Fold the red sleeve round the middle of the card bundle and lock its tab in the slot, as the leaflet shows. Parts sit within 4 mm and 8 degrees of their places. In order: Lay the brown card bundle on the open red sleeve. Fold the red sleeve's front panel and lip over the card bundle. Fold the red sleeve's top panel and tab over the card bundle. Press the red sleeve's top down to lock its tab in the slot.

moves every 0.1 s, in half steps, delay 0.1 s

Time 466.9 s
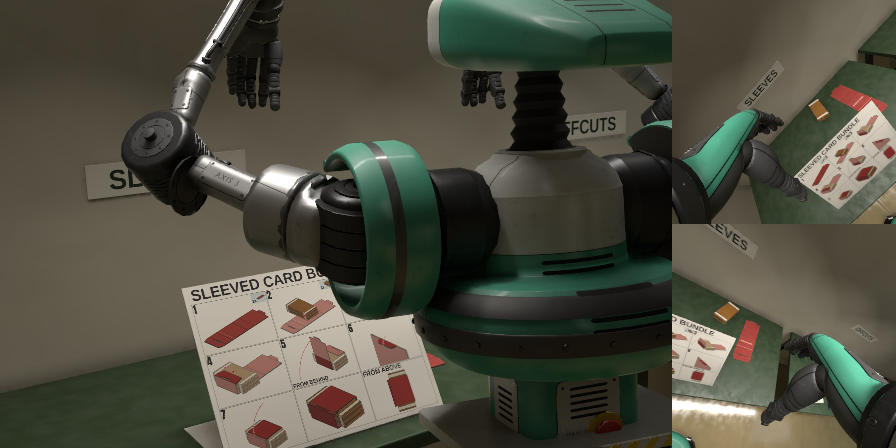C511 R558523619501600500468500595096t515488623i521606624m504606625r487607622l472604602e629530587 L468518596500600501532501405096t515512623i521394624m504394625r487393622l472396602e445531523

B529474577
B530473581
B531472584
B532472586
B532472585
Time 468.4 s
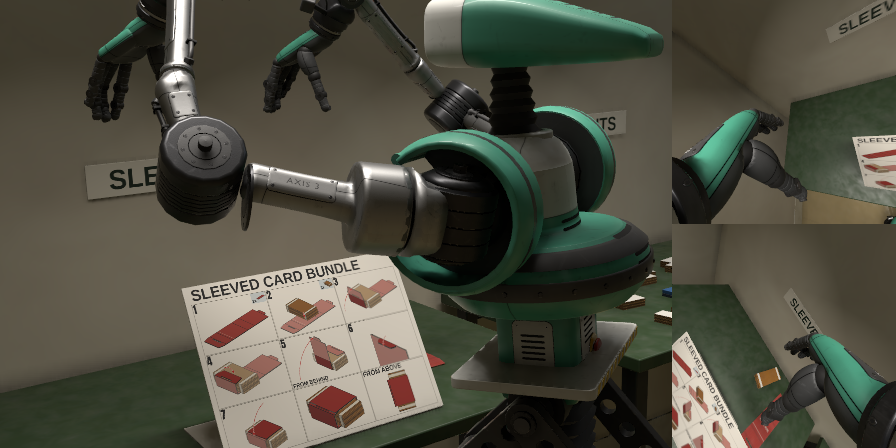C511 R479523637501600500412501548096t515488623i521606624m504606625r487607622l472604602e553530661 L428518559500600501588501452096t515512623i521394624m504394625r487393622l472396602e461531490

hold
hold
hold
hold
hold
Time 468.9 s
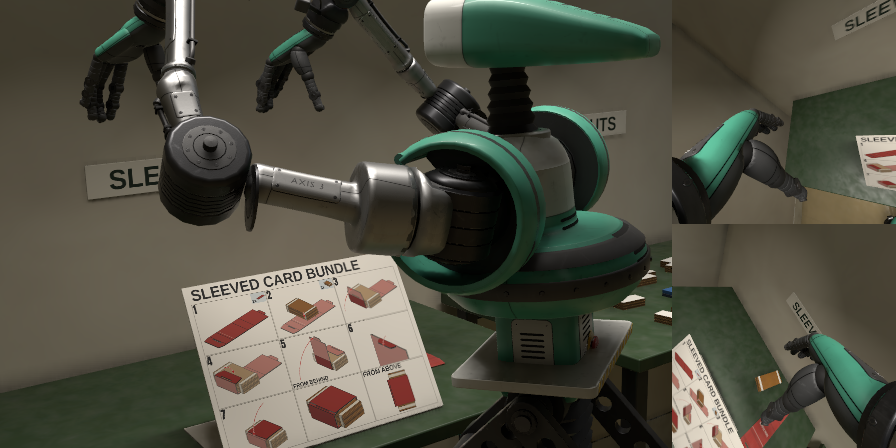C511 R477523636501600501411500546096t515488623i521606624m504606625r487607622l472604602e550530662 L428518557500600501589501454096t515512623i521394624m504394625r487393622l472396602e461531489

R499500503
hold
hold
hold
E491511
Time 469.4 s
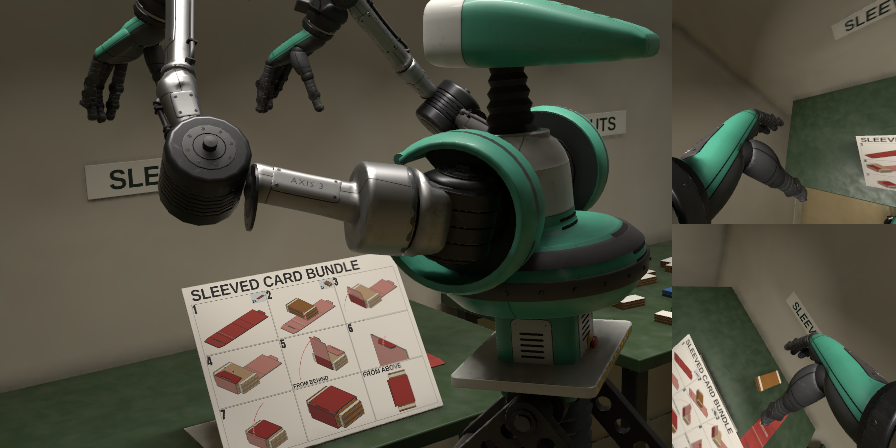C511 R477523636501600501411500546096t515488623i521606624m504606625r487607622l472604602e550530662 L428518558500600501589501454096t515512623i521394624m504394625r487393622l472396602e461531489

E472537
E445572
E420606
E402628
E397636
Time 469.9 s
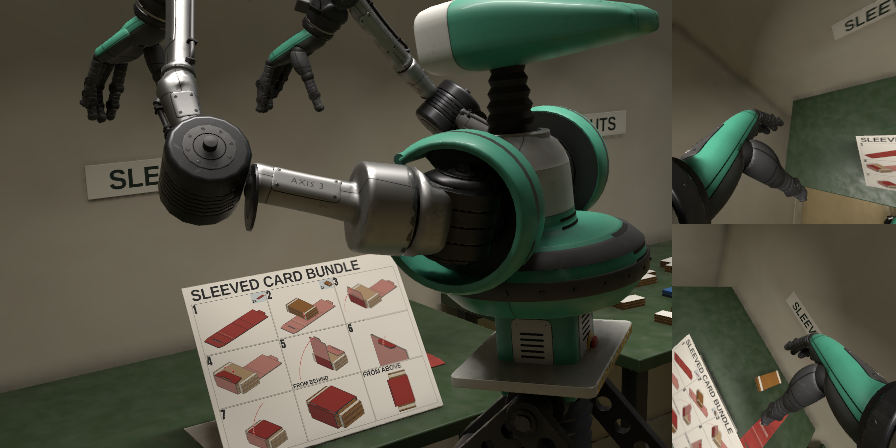C511 R477523636501600501411500546096t515488623i521606624m504606625r487607622l472604602e550530662 L428518558500600501589501454096t515512623i521394624m504394625r487393622l472396602e461531489

E404626
E424600
E452563
hold
hold
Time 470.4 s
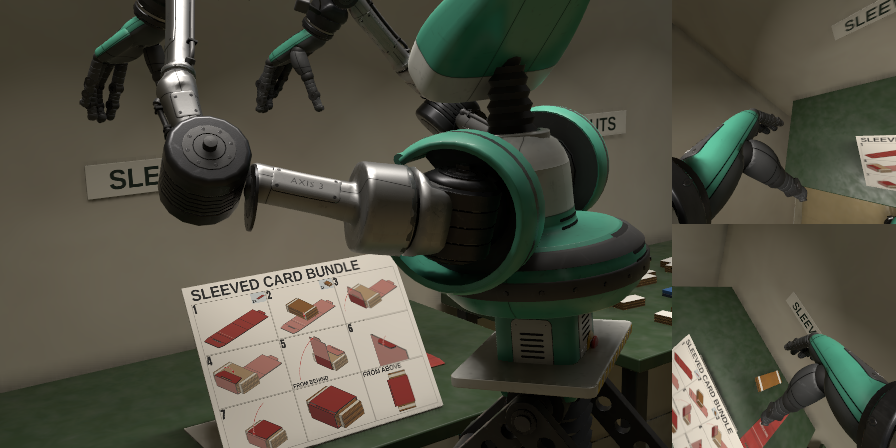C511 R477523636501600501411500546096t515488623i521606624m504606625r487607622l472604602e550530662 L428518558500600501589501454096t515512623i521394624m504394625r487393622l472396602e461531489

hold
hold
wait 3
Li499500500m500507500r500502500
Li497500500m500533494r500520501l501508504
Li495500500m501556473r501552487l503537506
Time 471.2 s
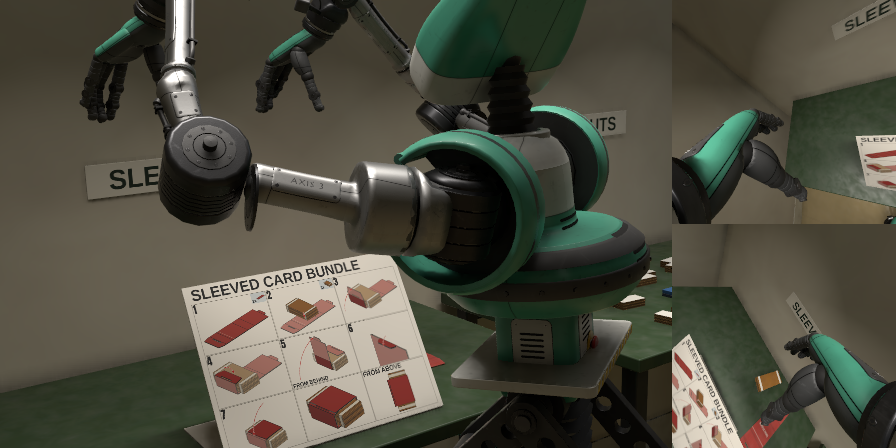C511 R477523636501600501411500546096t515488623i521606624m504606625r487607622l472604602e550530662 L428518558500600501589501454096t515512623i521394624m504398625r488395622l472396602e461531489

Li495500500m502552456r502563458l507561486
Lm502529460r502544447l506555457
Lm501509477r502516459l505528452
Lm501503492r501502485l501504471
Lm500501494l500499491
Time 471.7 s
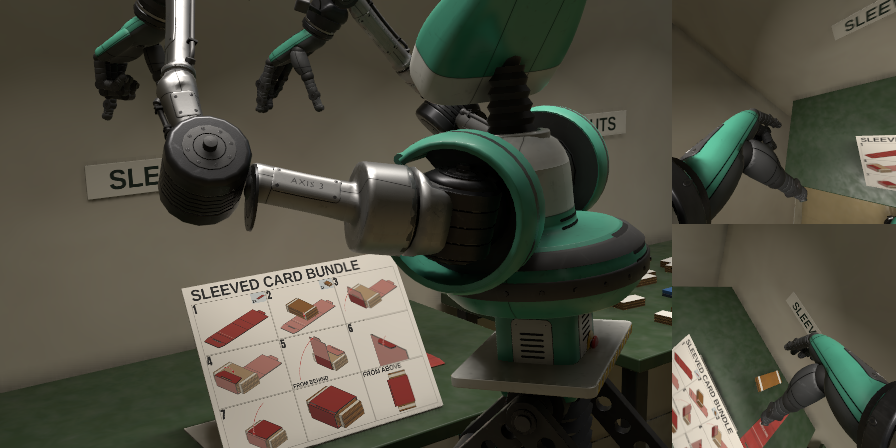C511 R477523636501600501411500546096t515488623i521606624m504606625r487607622l472604602e550530662 L428518558500600501589501454072t515512623i515395624m506456579r490460570l479462565e461531489

Lm500500496r500500498
Ri499500500m500496500 Lr500499496l500500498
Ri497500500m500476497r500484501l500495502 Lr500500498
Ri496500500m501449480r500456492l502471507 Lr500500499
Ri495500500m502444456r502437465l506442492
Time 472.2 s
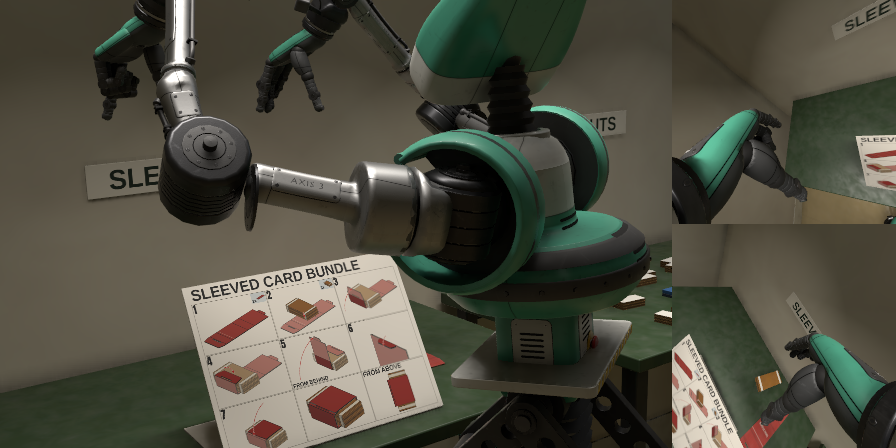C511 R477523636501600501411500546095t515488623i519606624m504591624r487598623l472601604e550530662 L428518558500600501589501454072t515512623i515395624m506457575r490460567l479461560e461531489

Rm502464456r503451448l507441464 Lr500499499
Rm501487472r502477456l505465455
Rm501497491r501496479l501491465
Rm500499495r500500495l500500488
Rr500500498l501500498
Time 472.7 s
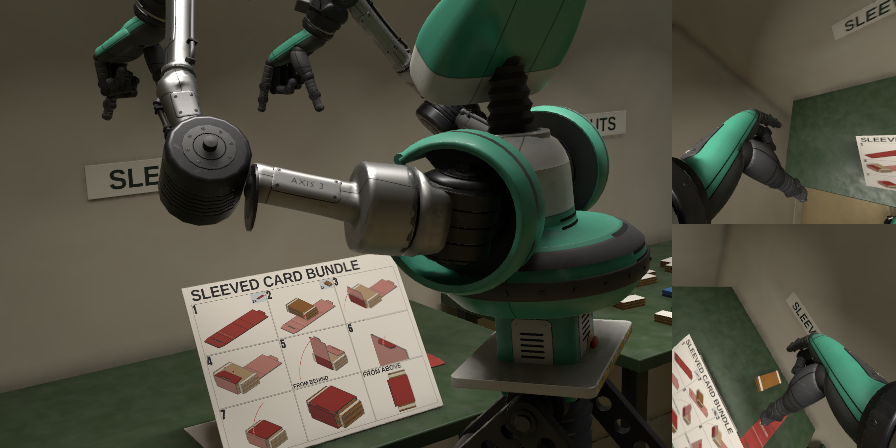C511 R477523636501600501411500546072t515488623i515605624m506543578r490539570l478539563e550530662 L428518558500600501589501454072t515512623i515395624m506457575r490460566l479461559e461531489

Rr500500498l501500498
Rr500500498l500501497
Rr500500498
hold
hold
Rr500501499
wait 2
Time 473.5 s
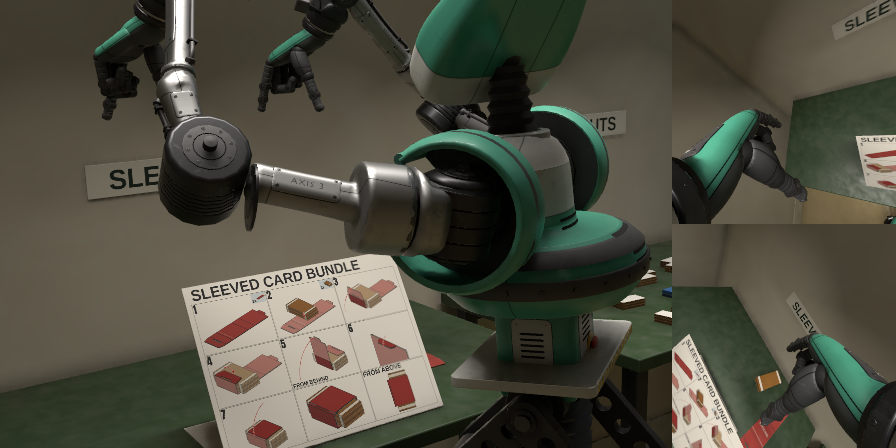C511 R477523636501600501411500546072t515488623i515605624m506544575r490540566l478539560e550530662 L428518558500600501589501454072t515512623i515395624m506457575r490460566l479461559e461531489

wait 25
R496512520502494501500e516504509
R489528541504488500500e530514517
R483544563504484500500e530532522
R480556574504482500500e532540523
R478564580504480500500
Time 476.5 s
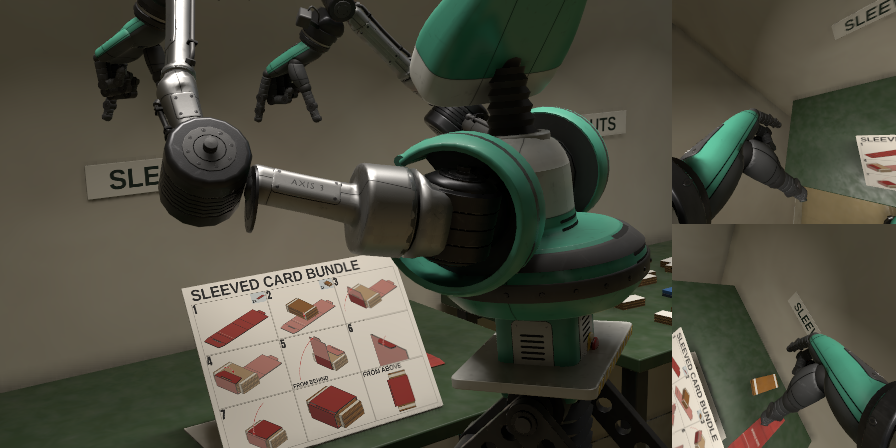C511 R474529645501600503408500538072t515488623i515605624m506544575r490540566l478539560e554533665 L428518558500600501589501454072t515512623i515395624m506457575r490460566l479461559e461531489

R480574581504480500500
R479580578506480501500
R479584574506478501500
R480588570506478501500
R482590566506480501500
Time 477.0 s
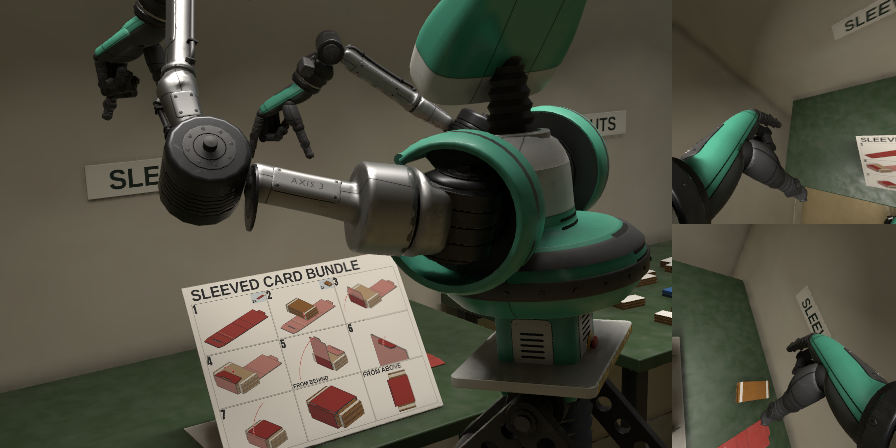C511 R469549665501600508402499520072t515488623i515605624m506544575r490540566l478539560e563544670 L428518558500600501589501454072t515512623i515395624m506457575r490460566l479461559e461531489

R482594560506480501500
R482596556506480501500
R484598552506480501500e514530502
R485600548506480501500e513528501
R485604544505480502500e509530500
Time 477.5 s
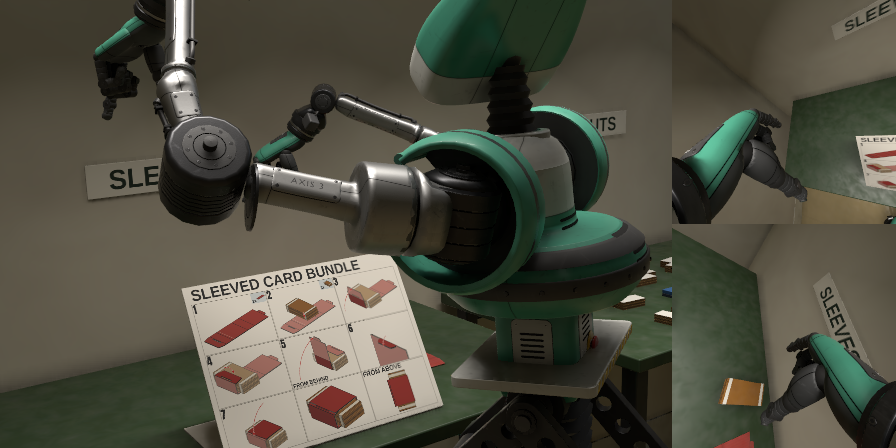C511 R464574680499599513400499502072t515488623i515605624m506544575r490540566l478539560e567553671 L428518558500600501589501454072t515512623i515395624m506457575r490460566l479461559e461531489

R486606542505480502500
R486606537506480501500
R487608534506480501500
R489610530506478501500
R490610528506480501500
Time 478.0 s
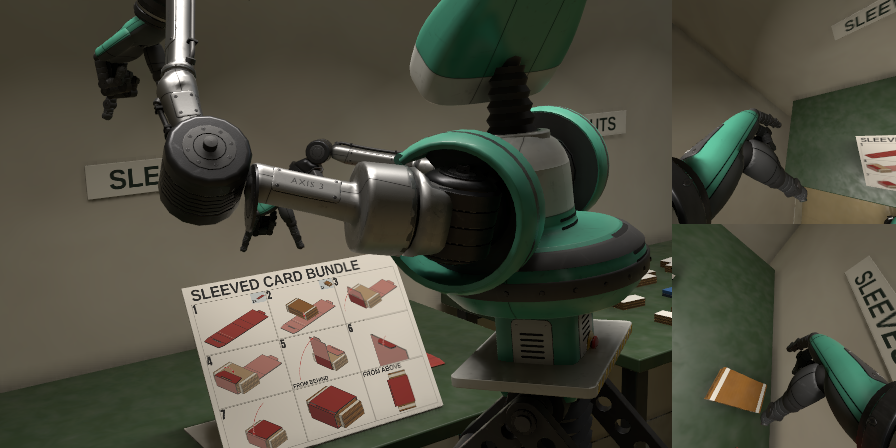C511 R461601690496598517401499484072t515488623i515605624m506544575r490540566l478539560e567562670 L428518558500600501589501454072t515512623i515395624m506457575r490460566l479461559e461531489

R490610524504484500500
R490608522504488500500
R492598518502492501500e475528482
R494582515
R495560511502500501500
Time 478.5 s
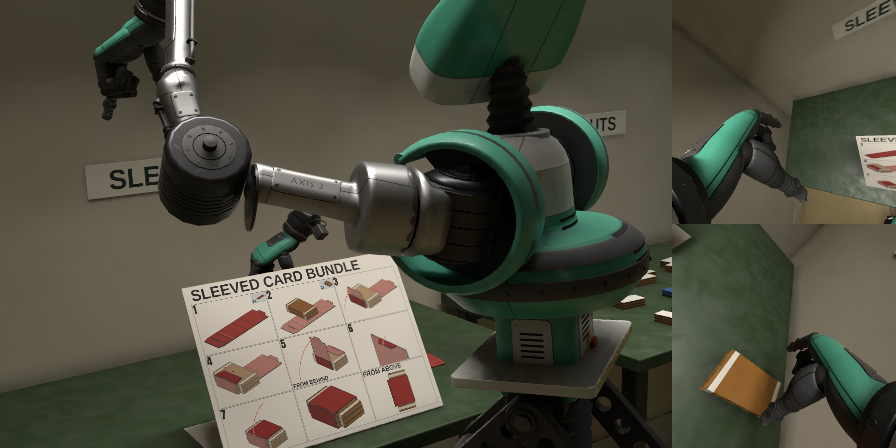C511 R458628696494598519404500472072t515488623i515605624m506544575r490540566l478539560e561571665 L428518558500600501589501454072t515512623i515395624m506457575r490460566l479461559e461531489

R498542505
R498520504
hold
hold
hold
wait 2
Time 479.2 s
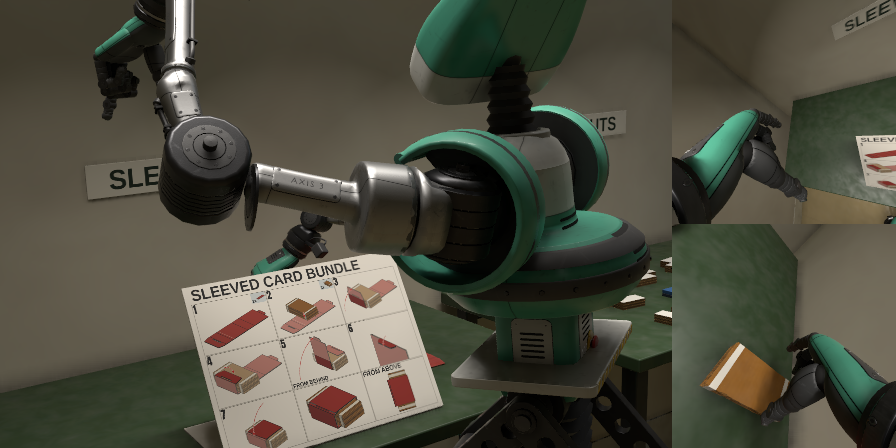C511 R458636697494598520404500472072t515488623i515605624m506544575r490540566l478539560e558574663 L428518558500600501589501454072t515512623i515395624m506457575r490460566l479461559e461531489

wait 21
R505512498
R510528498
R512542499
R511548500
R510552498500498500500
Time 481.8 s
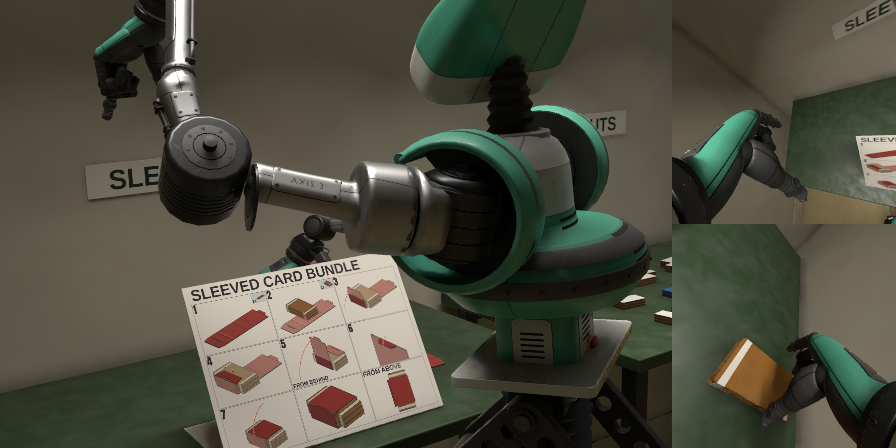C511 R459642697494598520404500472072t515488623i515605624m506544575r490540566l478539560e559576663 L428518558500600501589501454072t515512623i515395624m506457575r490460566l479461559e461531489

R507552499
R503540499
R500526500
R500512500
hold
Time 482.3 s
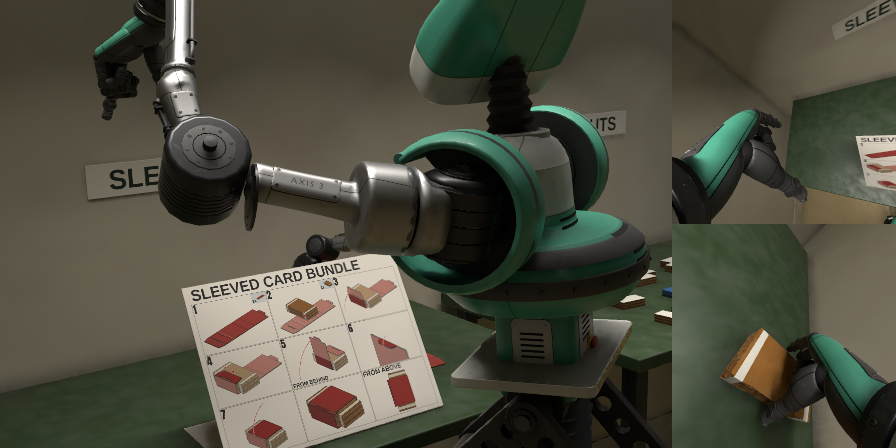C511 R461652697494598520404500471072t515488623i515605624m506544575r490540566l478539560e557581660 L428518558500600501589501454072t515512623i515395624m506457575r490460566l479461559e461531489

hold
Rt500503501i500492502
Rt500508502i500486502
Rt500511501i500485499
Rt500512501i500493499
Rt500506499i500502500
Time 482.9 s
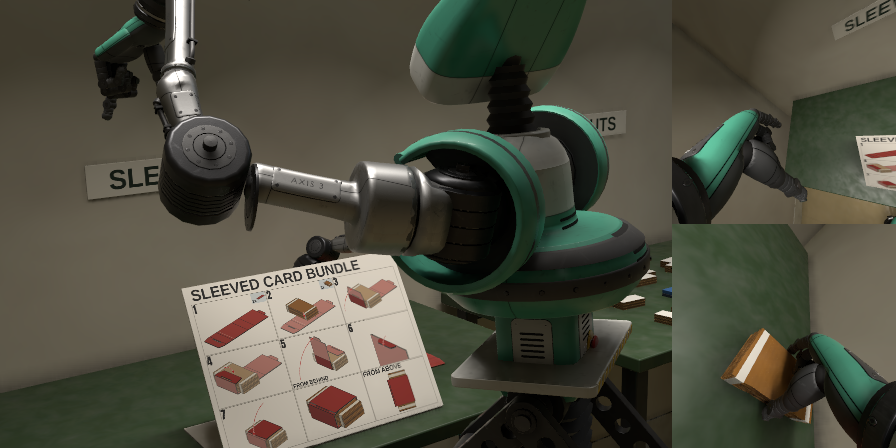C511 R461652697494598520404500471058t515495625i515592625m506544575r490540566l478539560e557581660 L428518558500600501589501454072t515512623i515395624m506457575r490460566l479461559e461531489

Rt500505501i500492502m500500499r500500499l500500499
Rt500510502i501481501m500500497r500500497l501500497
Rt500516503i501474500
Rt500519502i501479500m500500497r500500497
Rt500523501i501479499m500500497r500500497l501500497
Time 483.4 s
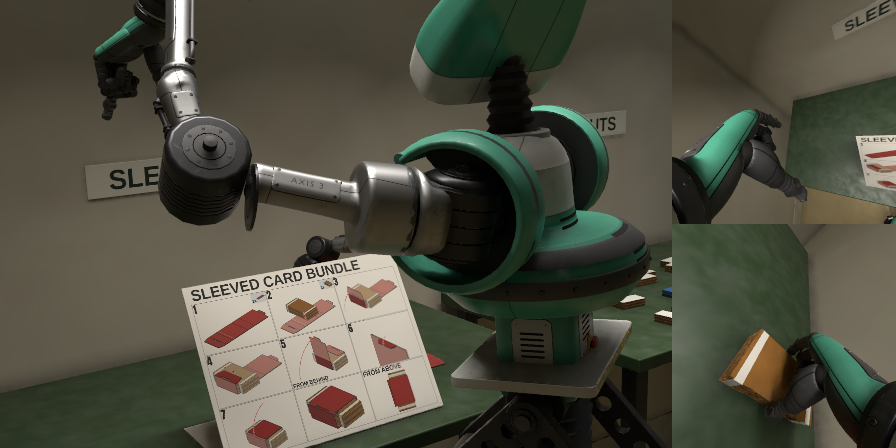C511 R461652697494598520404500471055t515496625i515590625m506544572r490540564l479539557e557581660 L428518558500600501589501454072t515512623i515395624m506457575r490460566l479461559e461531489

Rm500500497
Rm500500497r500500497
Rm500500497r500500497l500500498
hold
R502494501i502478499m500500497r500501497l500501498
R506480501
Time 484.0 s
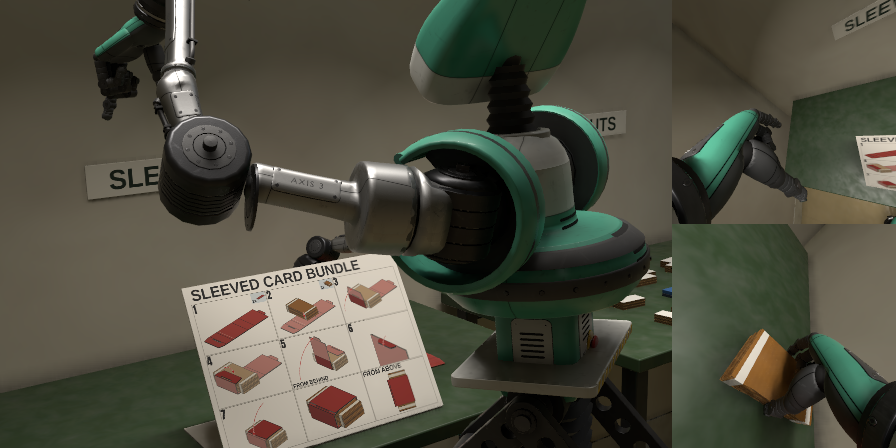C511 R461652697494598520404500471054t515498625i515590625m506544567r490540559l479539553e557581660 L428518558500600501589501454072t515512623i515395624m506457575r490460566l479461559e461531489

R515468500500504500500m500500497l500501499
R529462498500514500500
R544464495500524500500t501521501m500501498r499501499l500501499
R553468495500534500500e576468531
R557474495500538500500
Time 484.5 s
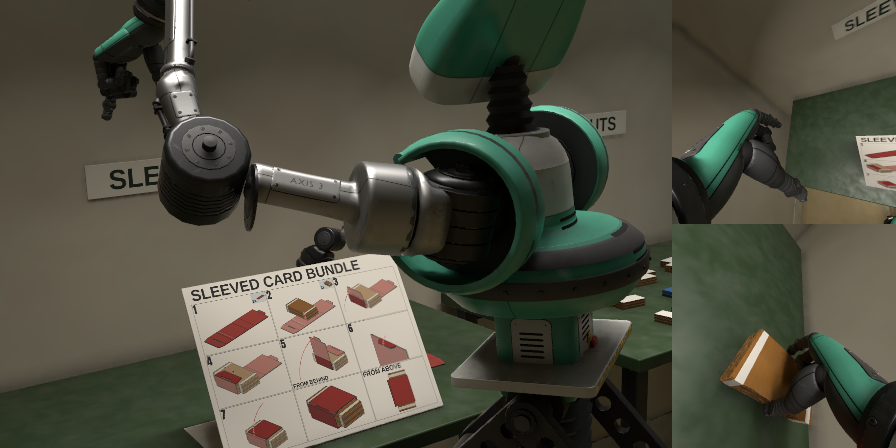C511 R466645696496598521402500480054t515498625i516590626m506544563r490541557l479541552e567578664 L428518558500600501589501454072t515512623i515395624m506457575r490460566l479461559e461531489

R560480493498540499500r500502499l500501499
R562486492498540499500
R562488492498540499500
R562490494498540499500
R562492494498540499500
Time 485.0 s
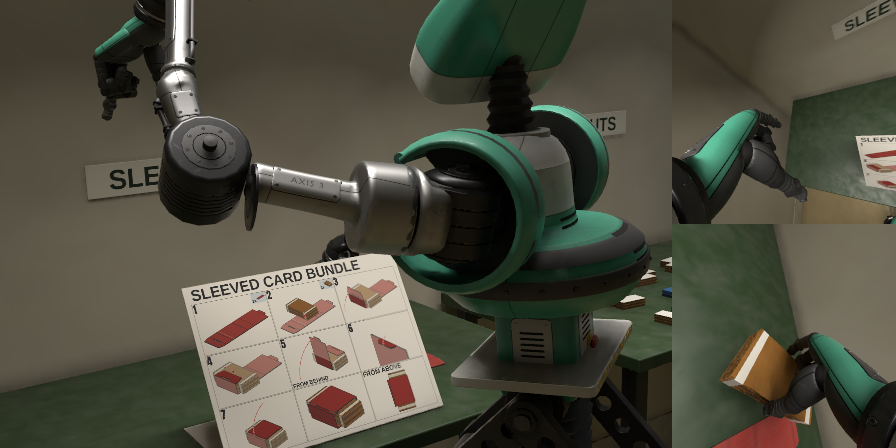C511 R482641695503598521401500514055t515498625i516590626m506545563r490543556l478542551e584571669 L428518558500600501589501454072t515512623i515395624m506457575r490460566l479461559e461531489

R563496495500540500500
R563498495500540500500
R563500495500540500500
R562502494498540499500
R563506495498540499500
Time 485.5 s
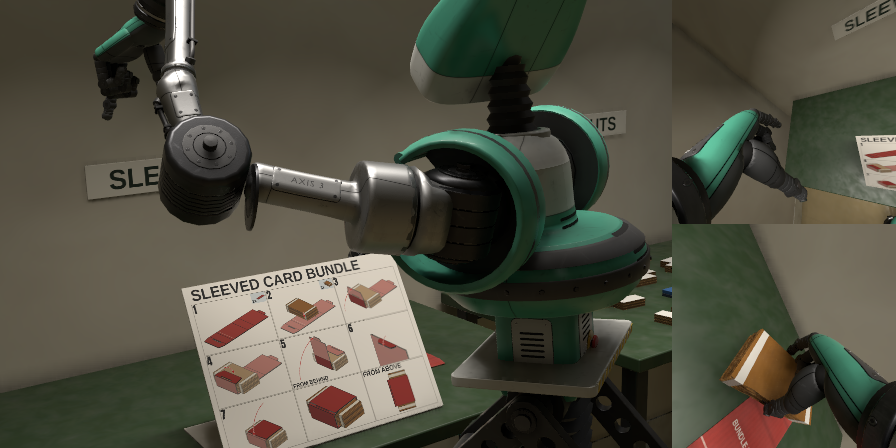C511 R498640693510598519412500547055t515498625i516590626m506545563r490543556l478542551e596566669 L428518558500600501589501454072t515512623i515395624m506457575r490460566l479461559e461531489

R563508495498540499500
R560512493500540500500
R553516495500538500500
R543520497501534498500
R529524498499530497500
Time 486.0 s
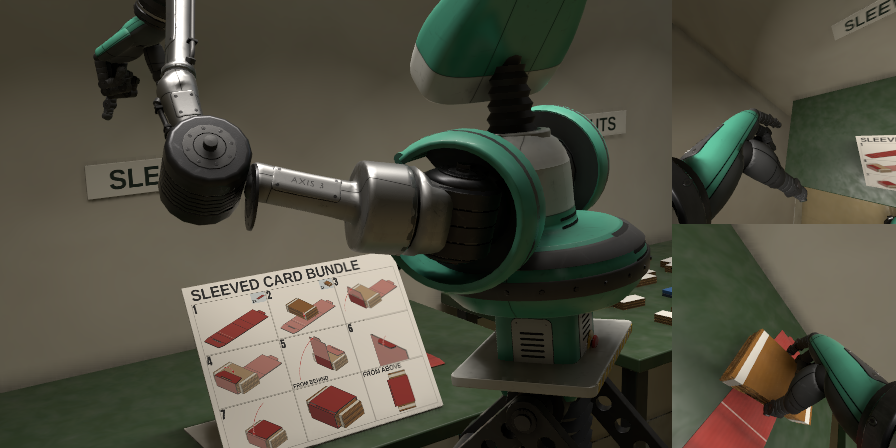C511 R513642692515598514433499574055t515498625i516590626m506545563r490543556l478542551e603563668 L428518558500600501589501454072t515512623i515395624m506457575r490460566l479461559e461531489

R517522496498524499500
hold
R502502501501504498500t502521501i500478499
hold
hold
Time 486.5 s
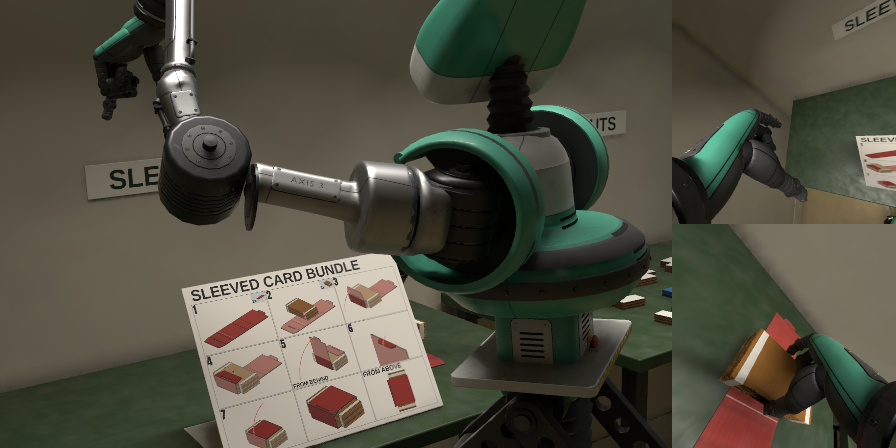C511 R518646691518598511446500584055t515498625i515590626m506545563r490543556l478542551e602565668 L428518558500600501589501454072t515512623i515395624m506457575r490460566l479461559e461531489

hold
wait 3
Rt499521501i502478499
hold
hold
hold
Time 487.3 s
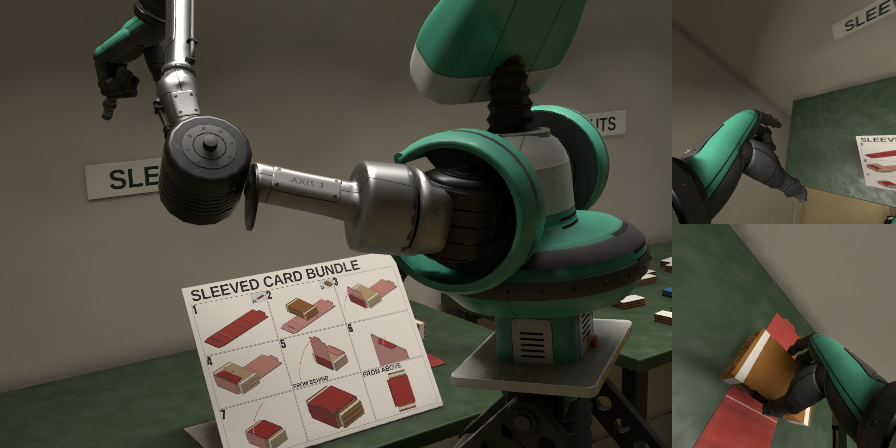C511 R518646692518598511446500584055t516498625i514590625m506545563r490543556l478542551e602565668 L428518558500600501589501454072t515512623i515395624m506457575r490460566l479461559e461531489

hold
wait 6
Rt498521501i502478499
hold
hold
hold
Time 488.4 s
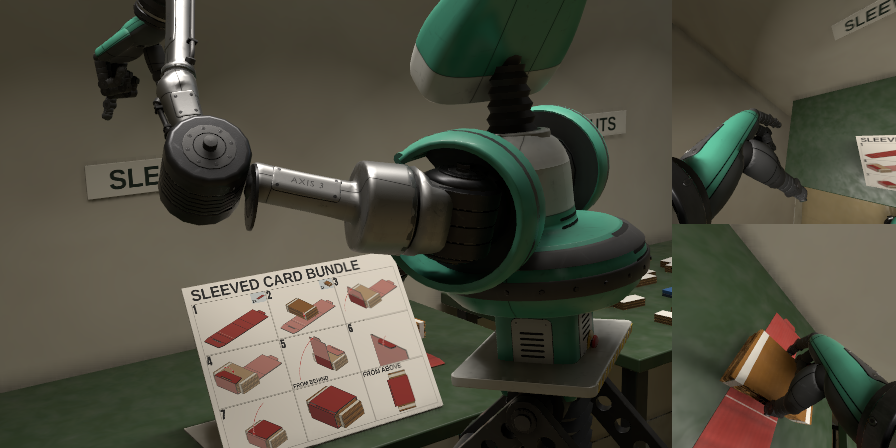C511 R518646691518598511446500584054t514498625i515590626m506545563r490543556l478542551e602565668 L428518558500600501589501454072t515512623i515395624m506457575r490460566l479461559e461531489

hold
Rt501521501
hold
hold
hold
Rt502521501
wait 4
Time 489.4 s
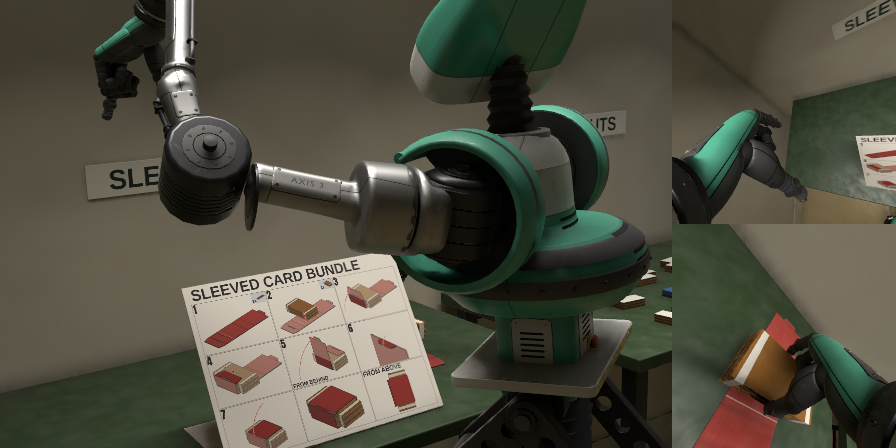C511 R518646692518598511446500584055t515498625i515590626m506545563r490543556l478542551e602565668 L428518558500600501589501454072t515512623i515395624m506457575r490460566l479461559e461531489

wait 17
Rt502521501
hold
hold
hold
hold
R508512492
R515524487
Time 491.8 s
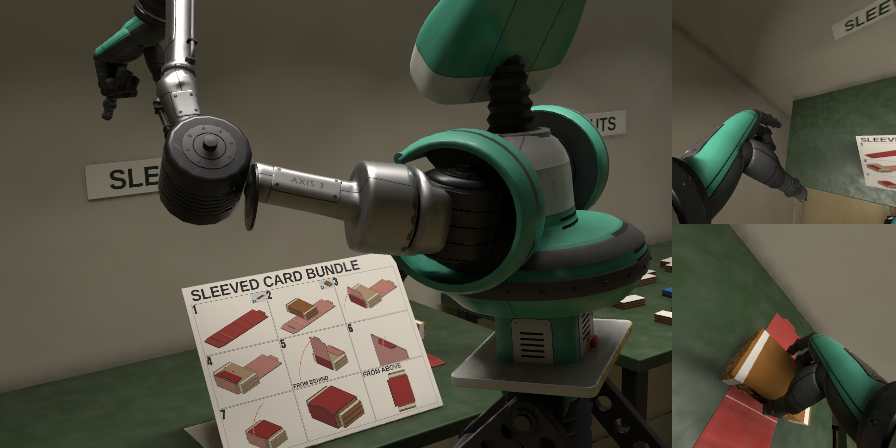C511 R518646691518598511446500584055t516498625i515590626m506545563r490543556l478542551e602565668 L428518558500600501589501454072t515512623i515395624m506457575r490460566l479461559e461531489

R514526489
R506520496
R501518498
R500516500
hold
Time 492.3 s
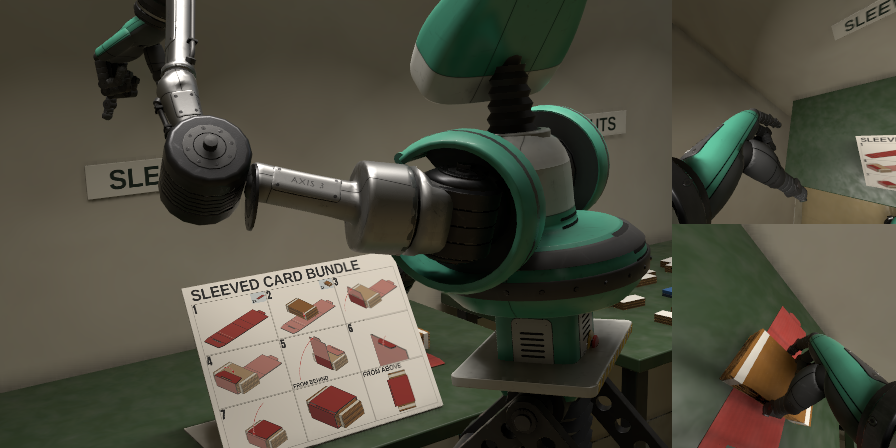C511 R520651690518598512446500584055t516497625i515589625m506545563r490543556l478542551e602566668 L428518558500600501589501454072t515512623i515395624m506457575r490460566l479461559e461531489

hold
R505510502
R511510505
R524510510
R538510517498498499500t499522501
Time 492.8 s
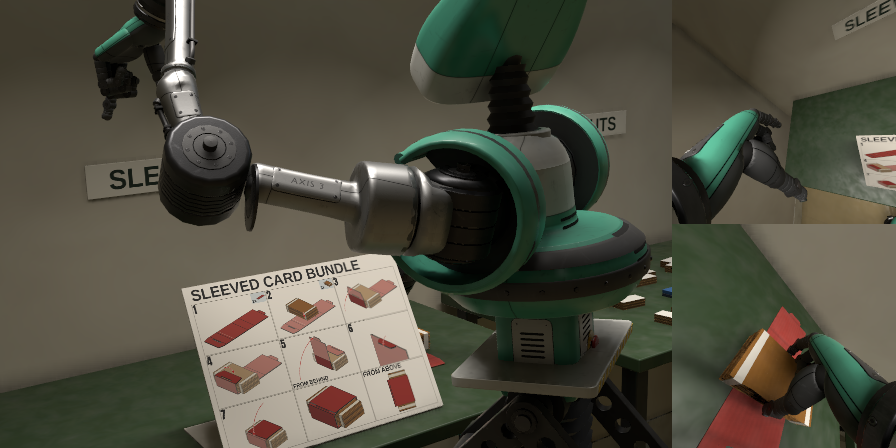C511 R520652690517598512446499584055t517497624i515589625m506545563r490543556l478542551e602566668 L428518557500600501589501454072t515512623i515395624m506457575r490460566l479461559e461531489

R554510522
R563510521498498499500
R569510517499496497500
R570510509
R570510505
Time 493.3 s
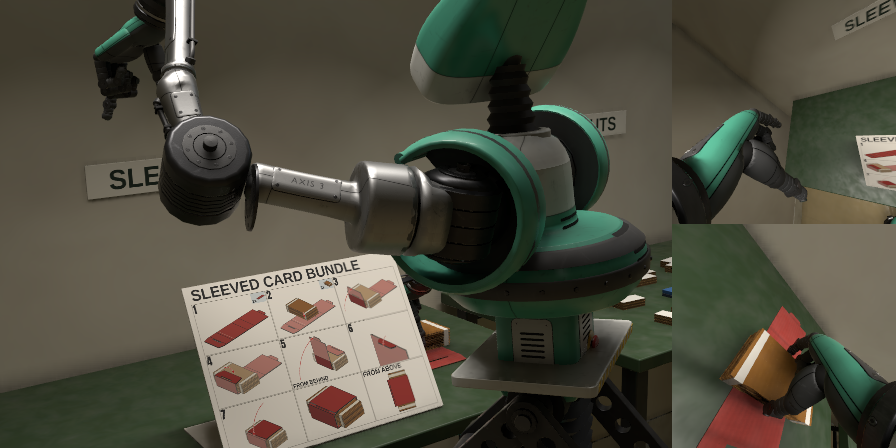C511 R533652695517598513444499583055t516498625i515590625m506545563r490543556l478542551e609557667 L428518558500600501589501454072t515512623i515395624m506457575r490460566l479461559e461531489

R571510498498498499500
R570510494498496499500
R571510488498496499500
R569510482
R568510480498498499500e519464487
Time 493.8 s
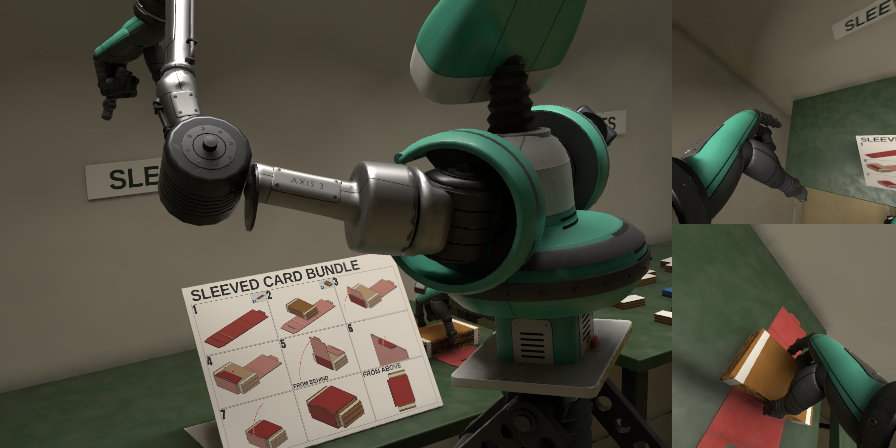C511 R549652694516598513442499581054t515498625i515590625m506545563r490543556l478542551e615545665 L428518557500600501589501454072t515512623i515395624m506457575r490460566l479461559e461531489

R566510474498496499500e520468485
R565510472
R563510466499496497500
R563510466
R561510461498496499500
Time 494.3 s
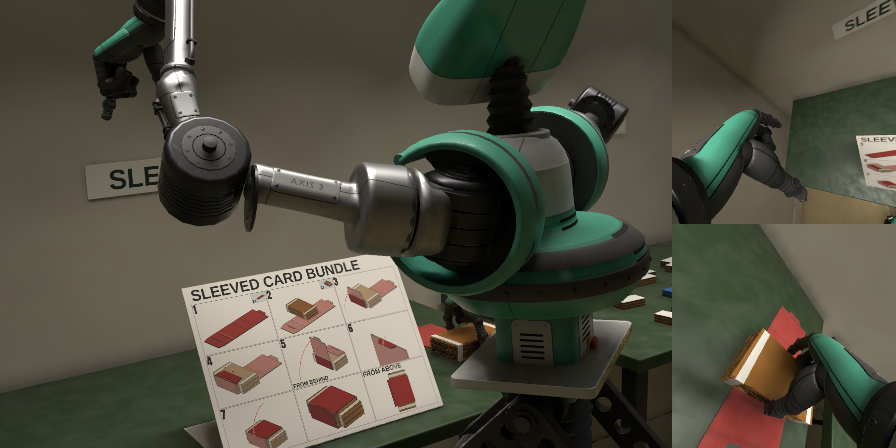C511 R564652687516598514439499579054t515499625i515591625m506545563r490543556l478542551e620535661 L428518558500600501589501454072t515512623i515395624m506457575r490460566l479461559e461531489

R559510460
R554510462498498499500
R545510467498498499500
R533510475
R523510482496498498500
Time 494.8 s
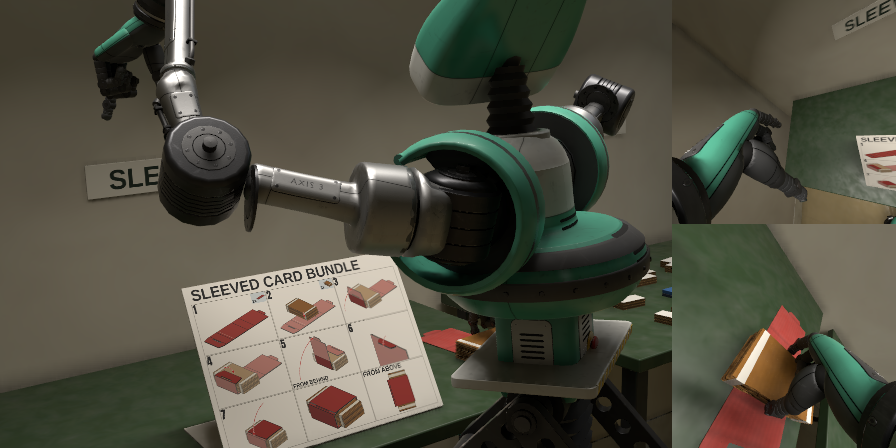C511 R576651679516598514437499578054t514499625i515591625m506545563r490543556l478542551e622529658 L428518558500600501589501454072t515512623i515395624m506457575r490460566l479461559e461531489

R516510489
hold
R506510496498500499500
R506510496
hold
hold
hold
hold
hold
Rt502518501
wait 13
Rt503518501
hold
hold
hold
hold
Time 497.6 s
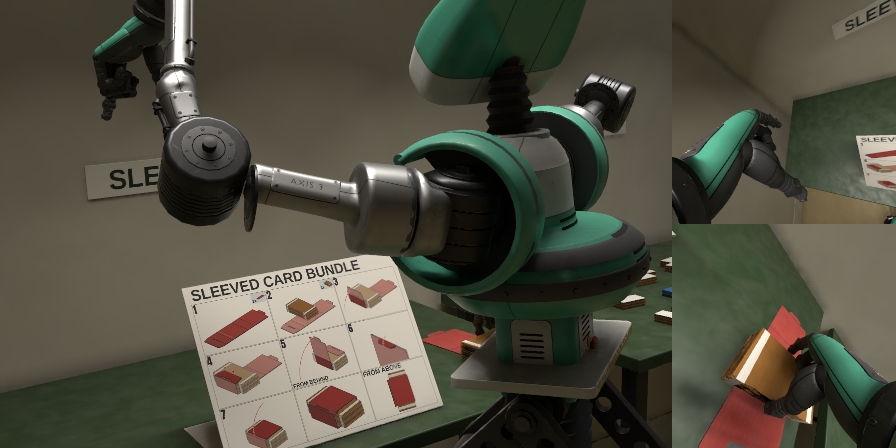C511 R578651678516598514437499577054t515499625i515592625m506545563r490543556l478542551e623528657 L428518558500600501589501454072t515512623i515395624m506457575r490460566l479461559e461531489

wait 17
R506508496
R503496497
R500484500500500500500
R497480503
R497482503
R495492502
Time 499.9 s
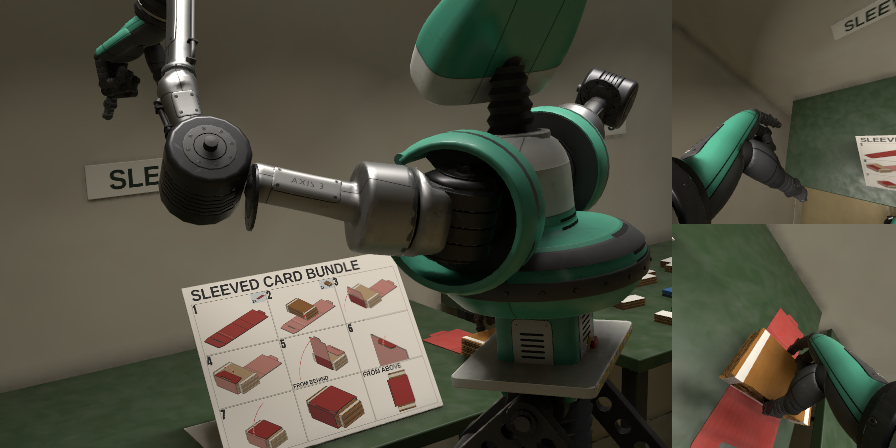C511 R578649678516598514437499577054t517498625i515590625m506545563r490543556l478542551e623526656 L428518558500600501589501454072t515512623i515395624m506457575r490460566l479461559e461531489

R495498502498500499500
R495506502
R497512501
R500514500t499520501i501477499
R503512499
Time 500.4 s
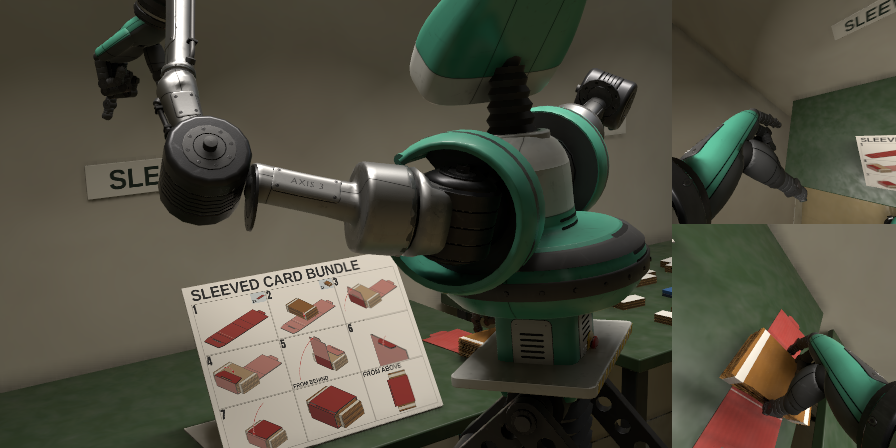C511 R576650678516598513437500577054t517498625i515590625m506545563r490543556l478542551e623526656 L428518558500600501589501454072t515512623i515395624m506457575r490460566l479461559e461531489

R502506501
R500502500
hold
hold
hold
hold
hold
hold
hold
hold
hold
Rt499520501
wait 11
Rt498520501i502477499
hold
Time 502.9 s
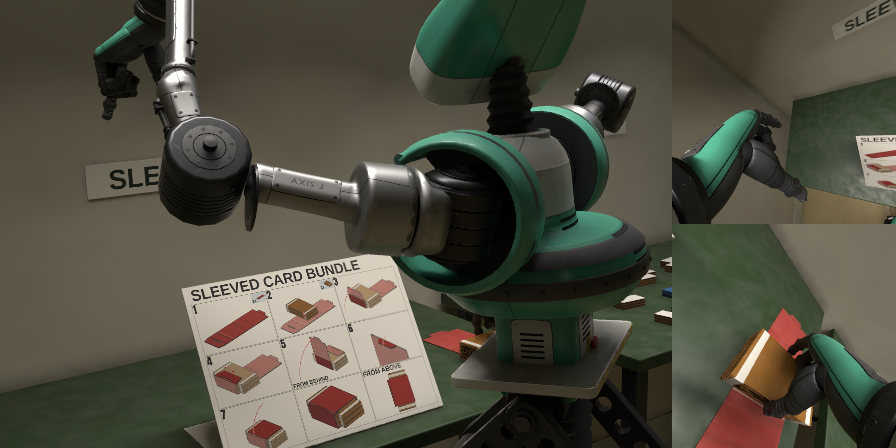C511 R577651678516598513437500577054t515498625i515590625m506545563r490543556l478542551e623528657 L428518558500600501589501454072t515512623i515395624m506457575r490460566l479461559e461531489

hold
R500494500t500531499i503466496l500500501
R503488499t501539498i504459493
R503488499500502500500t502541497i504459492
R503496497i503459491l501500500
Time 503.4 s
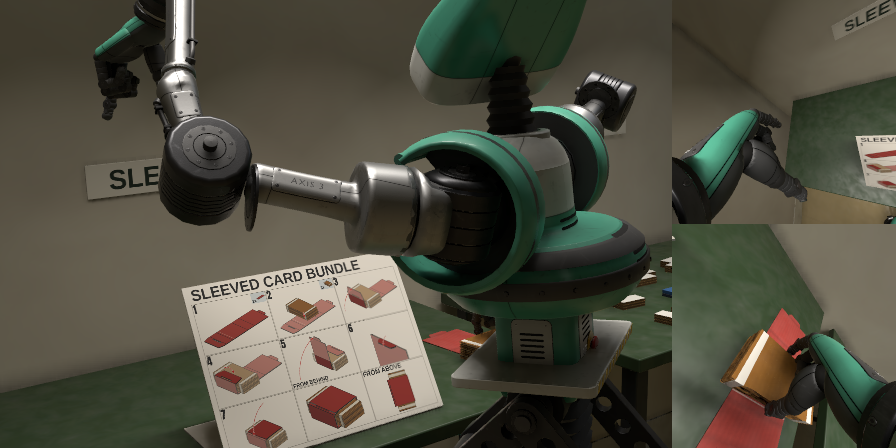C511 R577650678516598513437500577054t513498624i515590625m506545563r490543556l478542551e623527657 L428518558500600501589501454072t515512623i515395624m506457575r490460566l479461559e461531489

R501504498500502500500t503541497
R501510498500502500500t502531499i501469495
R500508500t501511501i502489500l499500500
Rt499500500i502501501
Rt500499500i502502501
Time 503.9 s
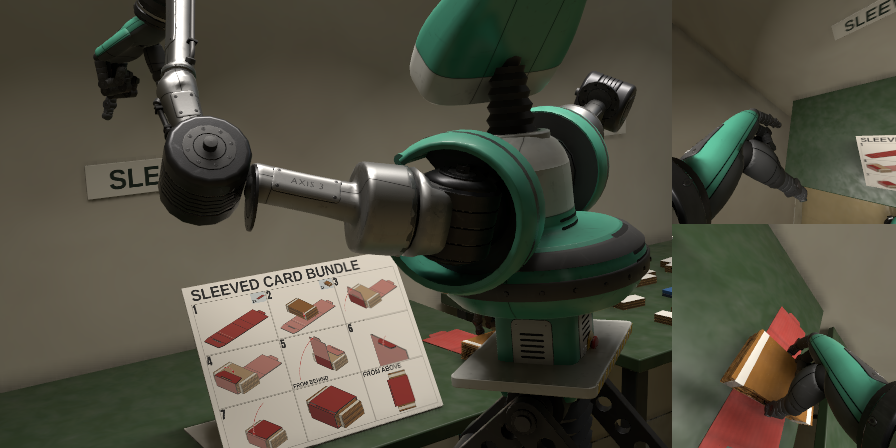C511 R577651678516598513438500578055t514497624i515590625m506545563r490543556l478542551e623528657 L428518558500600501589501454072t515512623i515395624m506457575r490460566l479461559e461531489

Rt500499501i501502501
Rt500498500i500501500
Rt500495499i500506500m500500502r500499501l501500501
Rt501492498i499510499m500499506r500500503l501499503
Rt501494499r500499505l501498505
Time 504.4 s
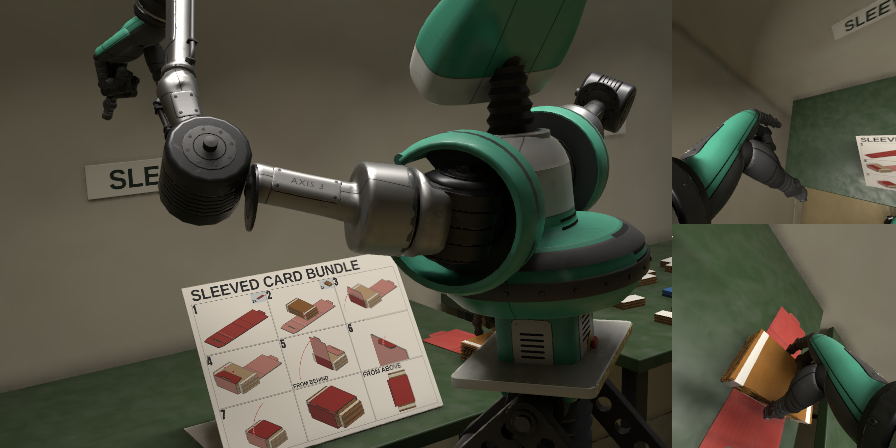C511 R577651678516598513438500578061t513494624i516594626m506545563r490543556l477542551e623528657 L428518558500600501589501454072t515512623i515395624m506457575r490460566l479461559e461531489

Rt501498500i499504499m500500506r500497505l501499503
Rt501503501m500500506r500498505l501498505
Rr500499504
R500498500r500500504 L502502501500502500500t500497501i500508502
R500484500m500500501r500500502l500500502 L507512503504510502500t500492502i500514502e503506479
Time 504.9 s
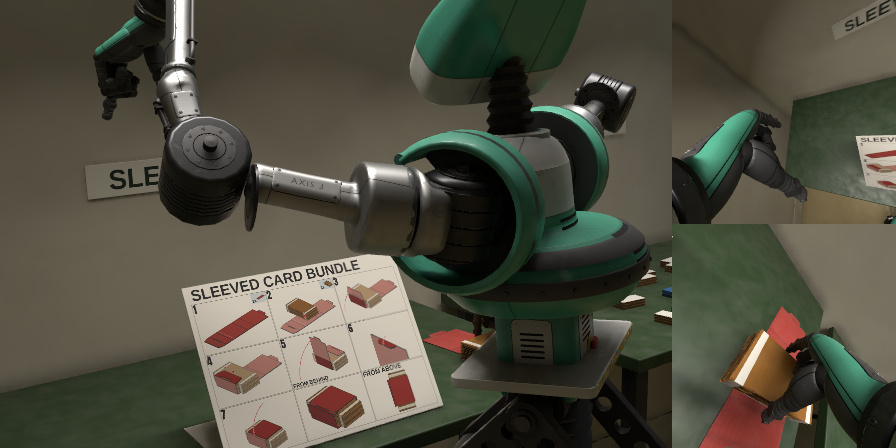C511 R577651678516598513438500578068t515490624i515603625m506544573r490540563l478539558e623528657 L428518558500600501589501454072t515512623i515395624m506457575r490460566l479461559e461531489

R499466502500498500500m500500501 L515526506509520504500t500489501i500516501e504516460
R487442519495490507500r500500501 L520540509511528505500t500488501i500512500e505534448
R474430534488484512500 L524548510512532507500t500490500i500510500
R466442548487480514500 L529554513514534508500t500490500i500505500
R466470548487482514500 L532560516515534506500t500490500i500505500
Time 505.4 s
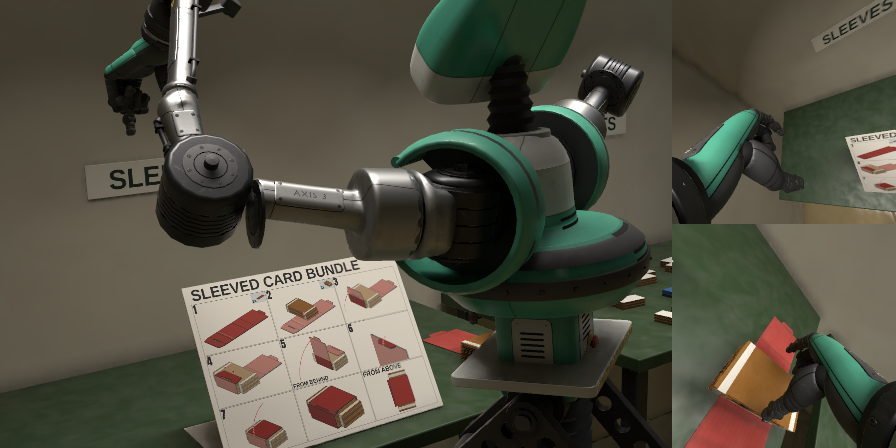C511 R574641681512599510434500575067t515491624i515603625m506544574r490540566l478539560e624518652 L431525560496600508579508439048t515498625i515414625m506457575r490460566l479461559e462537480

R477490533 L531560518513534506500t500490500i500504500e511556461
R492496514497496503500 L531558518513534506500t500494500i500510500m500500499r500500499
L530558516515534506500t500502500i500502500m500499500r499500500
R501498498 L531558514515536506500t500498500m500499500
L531560514515536506500i500497500m500500501
